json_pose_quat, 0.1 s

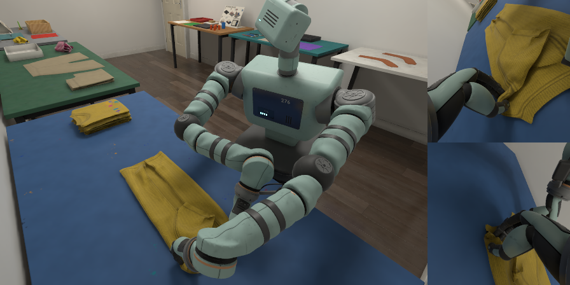R 532 94 14, -4 -17 -99, 99 15 -6, 13, tips 13 29 103, 17 54 104, 3 56 104. L 672 48 14, 0 0 -100, 3 100 0, 13, tips 13 -29 103, 17 -53 104, 4 -55 104. Base. Camera 870 278 582, -65 -50 -57, -61 80 0
{"right": {"position": [0.532, 0.094, 0.014], "rotation": [0.041, 0.648, 0.756, -0.076], "gripper": 0.013, "thumb": [0.013, 0.029, 0.103], "index": [0.017, 0.054, 0.104], "middle": [0.003, 0.056, 0.104]}, "left": {"position": [0.672, 0.048, 0.014], "rotation": [0.000, -0.013, -1.000, 0.001], "gripper": 0.013, "thumb": [0.013, -0.029, 0.103], "index": [0.017, -0.053, 0.104], "middle": [0.004, -0.055, 0.104]}, "base": [0.000, 0.000, 0.000]}

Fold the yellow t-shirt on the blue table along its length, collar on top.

{"right": {"position": [0.535, 0.094, 0.012], "rotation": [0.040, 0.648, 0.756, -0.078], "gripper": 0.000, "thumb": [0.016, 0.051, 0.093], "index": [0.017, 0.039, 0.099], "middle": [0.003, 0.047, 0.102]}, "left": {"position": [0.671, 0.047, 0.011], "rotation": [0.000, -0.013, -1.000, -0.001], "gripper": 0.000, "thumb": [0.016, -0.050, 0.094], "index": [0.016, -0.038, 0.098], "middle": [0.004, -0.048, 0.102]}, "base": [0.000, 0.000, 0.001]}
